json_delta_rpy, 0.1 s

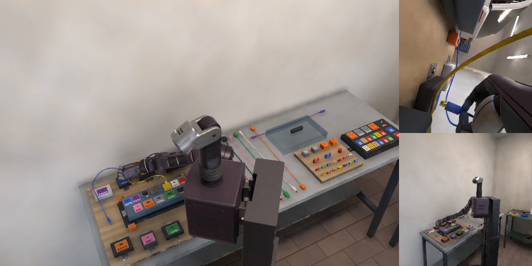R 578 -324 75, 89 -23 -38, 33 92 21, 0, tips 13 30 91, 16 43 92, 6 38 53, -8 36 47, -18 36 43. Base. Camera -143 692 1311, 23 -72 -65, -97 -25 -6

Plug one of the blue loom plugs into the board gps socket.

{}
